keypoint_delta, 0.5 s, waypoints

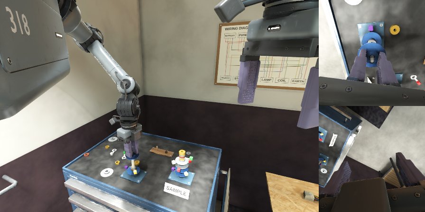R 171 88 244, 0 100 0, 31 0 -95, 94. L -128 422 616, 1 100 0, 64 -1 77, 24. Base. Camera 542, -1 33 94, 100 3 0

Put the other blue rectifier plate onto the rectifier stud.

R500500500 L501518500483500483514500520 B500500500
